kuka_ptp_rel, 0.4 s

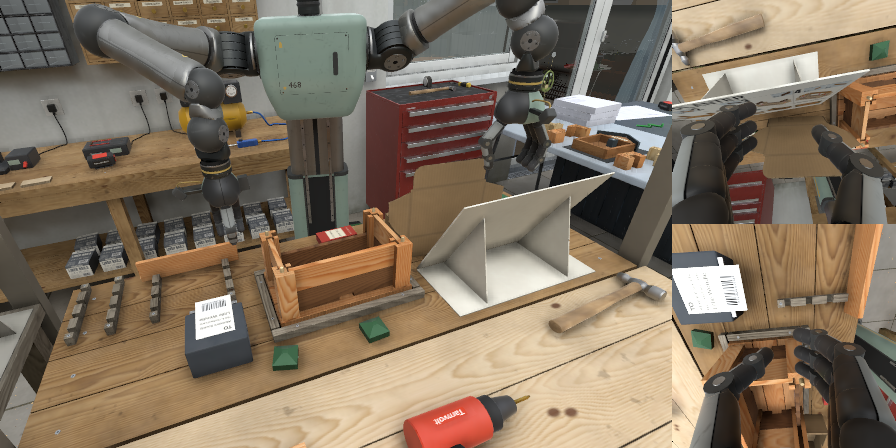R joints 111 39 -121 106 -69 12 -40, 511 -224 1054, -3 1 -100, -97 -24 3, 23, tips 0 -21 145, 23 19 147, 0 19 147, -23 19 147. L joints 138 46 -142 95 -73 30 -141, 541 384 1190, 0 0 -100, 0 -100 0, 64, tips 0 42 145, 23 -40 147, 0 -40 147, -23 -40 147. Torso joints 856. Base. Camera 1257 -44 1498, -86 7 -51, 10 99 -4

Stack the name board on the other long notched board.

R: PTP_REL {A1 2.66, A2 15.78, A3 -6.90, A4 6.55, A5 0.72, A6 -6.19, A7 -10.17}
R: GRIP(23.6)
L: PTP_REL {A1 0.05, A2 -0.02, A3 -0.02, A4 -0.10, A5 -0.06, A6 0.09, A7 -0.10}
